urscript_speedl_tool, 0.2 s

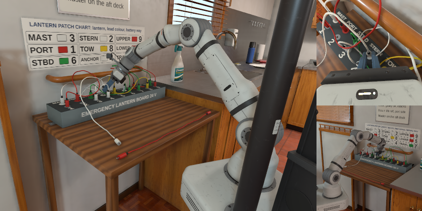R -252 291 1021, -62 77 -12, -18 0 98, 13. Base. Camera 392, 2 33 94, 100 -6 0

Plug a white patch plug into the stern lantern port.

speedl(in_tool([-0.016, -0.002, 0.016, 0.00, 0.00, 0.00]), a=5)
rq_move(240)
set_base([0.000, 0.000, 0.00])
